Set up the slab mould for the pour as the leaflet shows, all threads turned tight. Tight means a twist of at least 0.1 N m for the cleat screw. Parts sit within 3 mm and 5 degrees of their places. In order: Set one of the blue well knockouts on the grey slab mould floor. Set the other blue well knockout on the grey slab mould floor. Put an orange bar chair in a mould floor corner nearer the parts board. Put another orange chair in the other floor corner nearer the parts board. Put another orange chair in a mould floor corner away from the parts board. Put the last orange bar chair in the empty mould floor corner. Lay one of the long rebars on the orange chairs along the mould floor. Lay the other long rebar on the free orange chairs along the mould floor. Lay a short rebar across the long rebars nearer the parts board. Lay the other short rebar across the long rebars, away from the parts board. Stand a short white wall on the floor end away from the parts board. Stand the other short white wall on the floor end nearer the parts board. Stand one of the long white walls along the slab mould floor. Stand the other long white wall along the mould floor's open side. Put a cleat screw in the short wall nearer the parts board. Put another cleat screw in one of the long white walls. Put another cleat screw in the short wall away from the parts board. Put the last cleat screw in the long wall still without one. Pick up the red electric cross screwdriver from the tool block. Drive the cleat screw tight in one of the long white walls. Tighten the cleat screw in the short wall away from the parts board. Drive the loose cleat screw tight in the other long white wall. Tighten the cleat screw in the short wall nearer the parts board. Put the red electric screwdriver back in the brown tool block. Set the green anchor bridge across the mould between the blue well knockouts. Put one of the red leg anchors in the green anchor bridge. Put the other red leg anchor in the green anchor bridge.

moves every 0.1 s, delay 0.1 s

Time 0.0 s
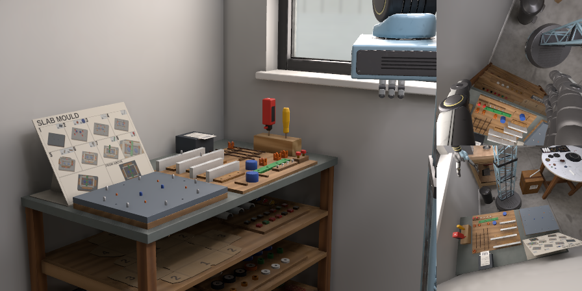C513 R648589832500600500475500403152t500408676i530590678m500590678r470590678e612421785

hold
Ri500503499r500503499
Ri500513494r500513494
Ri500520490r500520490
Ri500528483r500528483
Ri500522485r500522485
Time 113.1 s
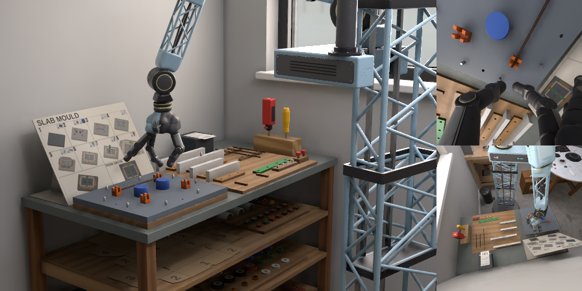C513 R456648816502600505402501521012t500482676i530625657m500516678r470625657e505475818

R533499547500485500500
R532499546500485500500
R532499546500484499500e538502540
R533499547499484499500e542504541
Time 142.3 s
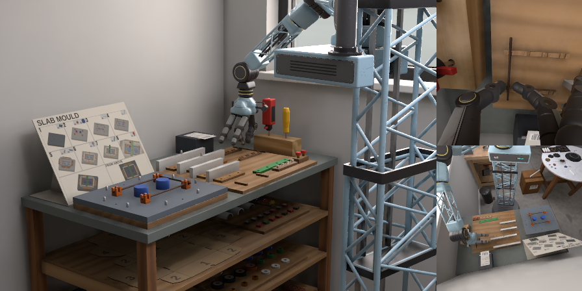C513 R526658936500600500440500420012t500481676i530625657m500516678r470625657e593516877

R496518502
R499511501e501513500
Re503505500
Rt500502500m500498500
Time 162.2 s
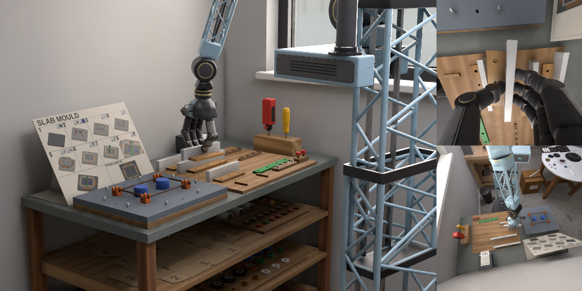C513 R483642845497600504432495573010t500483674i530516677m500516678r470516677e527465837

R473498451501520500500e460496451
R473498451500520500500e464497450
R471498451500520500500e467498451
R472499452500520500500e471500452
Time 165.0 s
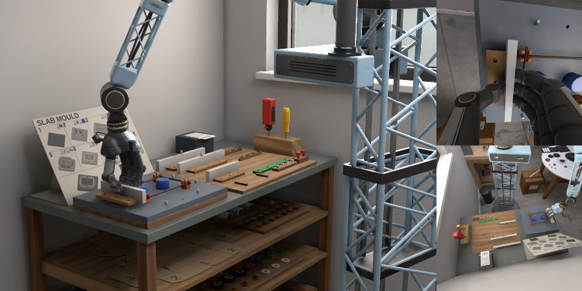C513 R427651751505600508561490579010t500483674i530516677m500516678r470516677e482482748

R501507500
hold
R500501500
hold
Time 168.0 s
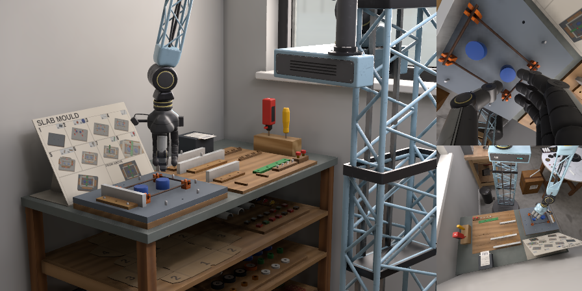C513 R458641788500600508500492600026t500474676i530523678m500523678r470523678e493462778

R532500539500481499500
R532500538499481500500
R532500539499481500500
R532500540500480500500
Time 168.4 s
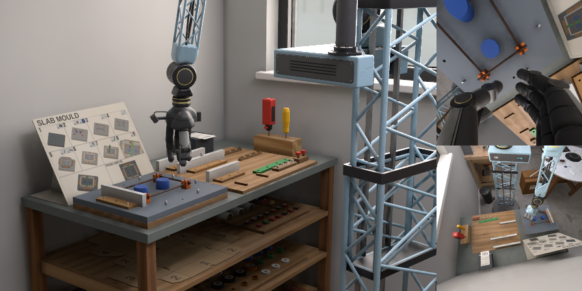C513 R471641803498600506472493596026t500474676i530523678m500523678r470523678e499460792

R531499539500480499500
R531499538500481499500
R532500539499481500500
R532501539499481500500
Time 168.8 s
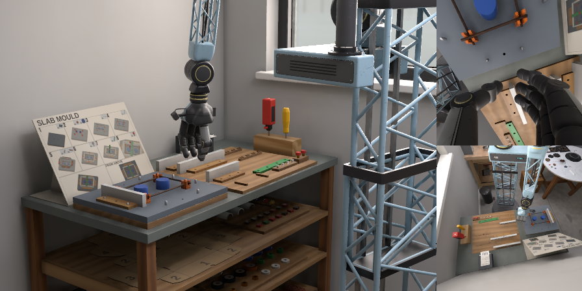C513 R484641819497600505447494584026t500474676i530523678m500523678r470523678e507459806

R532501540499481500500e533501546
R532503539500482499500e534504545
R529510535500486499500
R524517530500490500500
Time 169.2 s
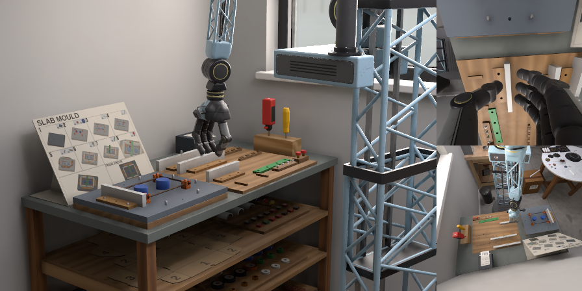C513 R497642835497600503426495567026t500474676i530523678m500523678r470523678e519459824

R518521522500495500500
R513520516500498500500
R507512508
hold
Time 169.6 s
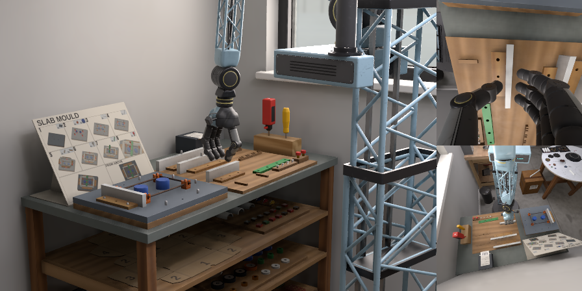C513 R504650843497600503422496562026t500474676i530523678m500523678r470523678e523466833

hold
hold
R500500501
hold
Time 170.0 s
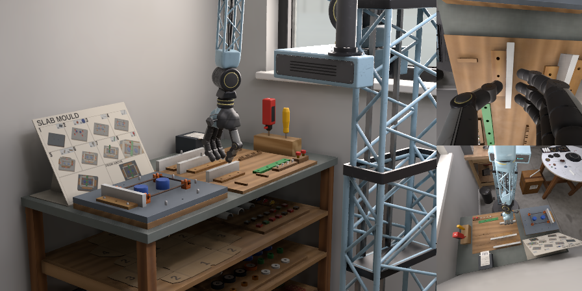C513 R505650844497600503422495562026t500474676i530523678m500523678r470523678e522467832

R500506501500499500500
R499516500
R499523501500499500500
R499524501
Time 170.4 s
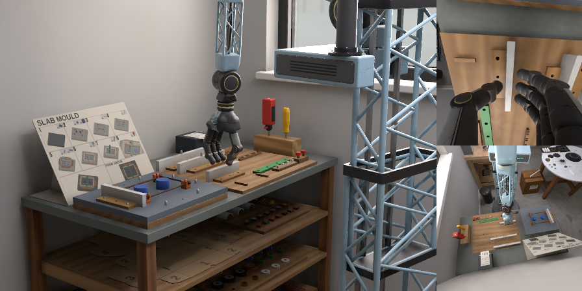C513 R504654844497600503421496561026t500474676i530523678m500523678r470523678e520470832

R501517500
R501508500
hold
hold
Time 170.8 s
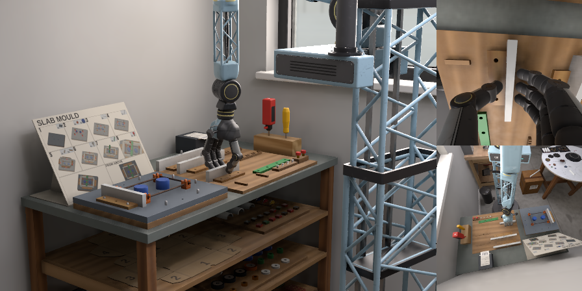C513 R505660844497600503421496561026t500474676i530523678m500523678r470523678e514477830

Rt500503500i500497500m500497500r500498500
Rt500507500i500494500m500493500r500494500
Ri500490500m500495500r500491500
Ri500495500m500495500r500496500
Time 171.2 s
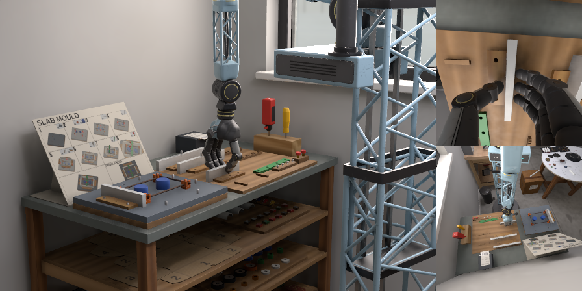C513 R504660844496600503421495561018t500478676i530520678m500519678r470520678e513476829

Rt500505500i500495500m500495500r500496500
R500500500t500505498i500498499m500498499r500498499
Rt500515493i500492497m500493497r500493497
Rt500525488i500487495m500488495r500487495
R500495500t500526487i500486494m500487495r500486495
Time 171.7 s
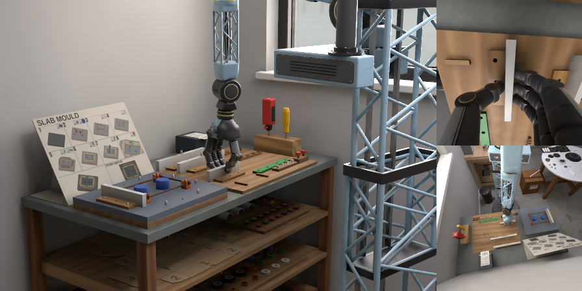C513 R504660844496600503421495561012t500481676i530516678m500516678r470517678e513477829

R500486500t500526487i500485494m500486495r500485495
R500479501t500526487
R500478501m500486494r500485494
R500483500
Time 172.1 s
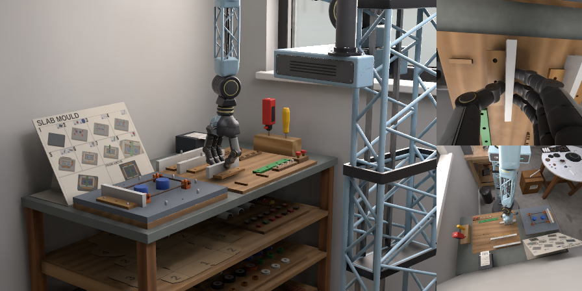C513 R504656844496600503421495561010t500483675i530515678m500516678r470516678e517472831

hold
hold
hold
hold
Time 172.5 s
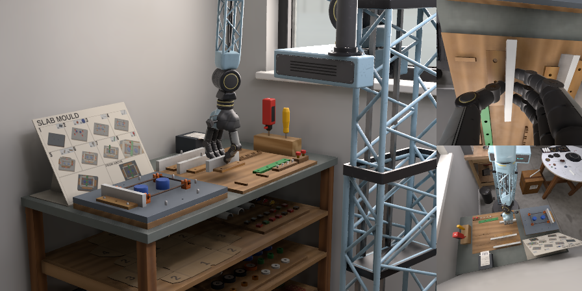C513 R504651844496600503421495561010t500483675i530515678m500516677r470516678e521468832

R501499500
hold
R501499499
hold
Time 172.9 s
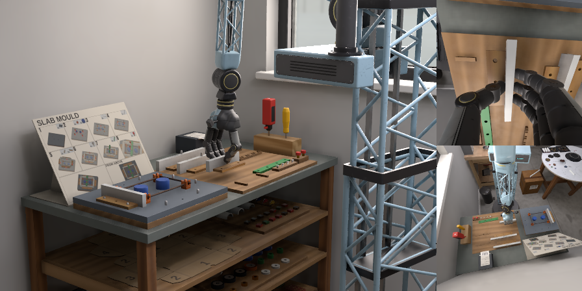C513 R504651844496600503421495561010t500483675i530515678m500516677r470516678e521468833

hold
R500500500
hold
R500499499500499500500
R497492496500495500500
R493486492500491500500
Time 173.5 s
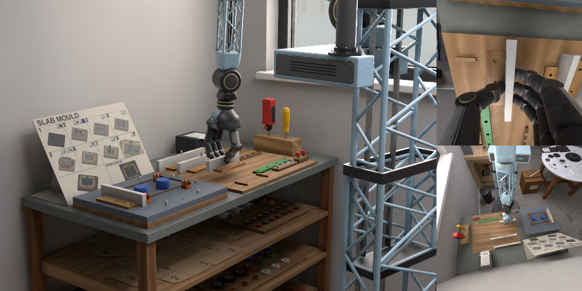C513 R505651844496600503421495561010t500483675i530515678m500516677r470516678e521468832

R489488488500486500500
R486494484500483500500e503497501
R484499481499481501500e500501501
R484499481499480501500e502501503
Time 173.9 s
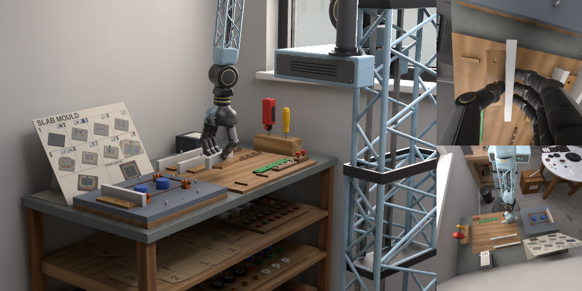C513 R500647839496600502411495546010t500483675i530515678m500516677r470516678e523465832

R485498482500480501500e504502505
R484497482500480501500e506502507
R484498482500480501500e506503508
R484499482500480500500e505505508
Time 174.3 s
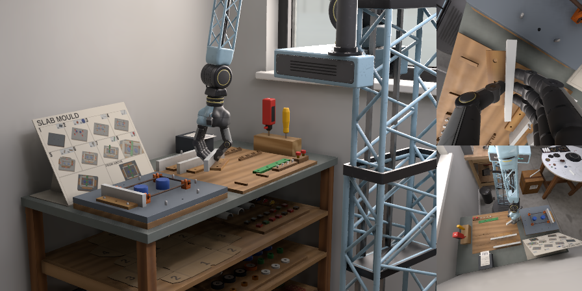C513 R494647832494600500402495519010t500483675i530515678m500516677r470516678e524465833

R485498482499480500500e504506507
R484498482499481501500e504506507
R484498483500481501500e503506507
R484498483500480501500
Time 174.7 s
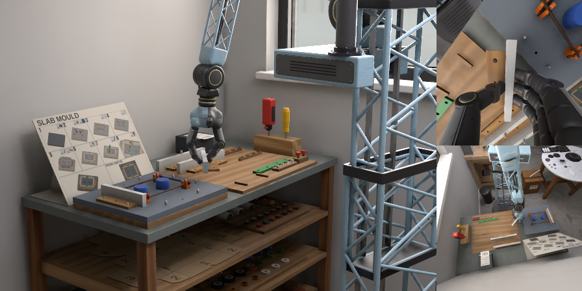C513 R487646824494600498401494490010t500483675i530515678m500516677r470516678e525467836

R484498482499480501500
R484498482499480501500
R484498482500480501500
R484498482500480501500
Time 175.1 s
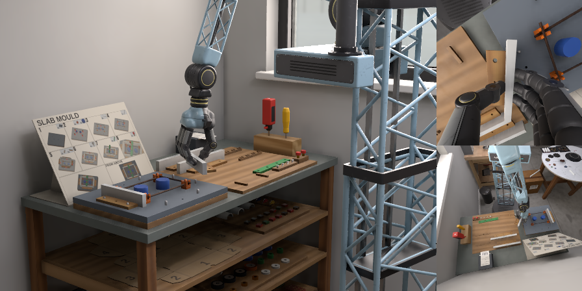C513 R481646817494600496408493463010t500483675i530515678m500516677r470516678e526471839

R484498481500481500500
R484498482500481500500
R484498482500480501500e498511504
R485500482500481501500
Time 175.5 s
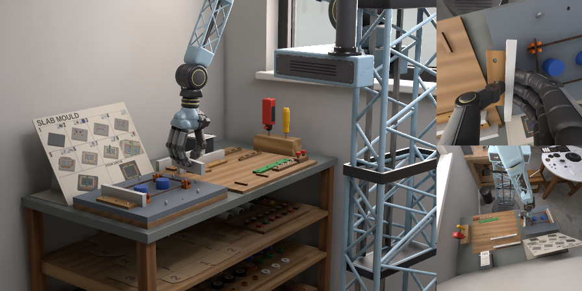C513 R474645809496600494422493438010t500483675i530515678m500516677r470516678e525474839

R486504484500485501500
R487509485500490500500
R492508491500495500500
hold
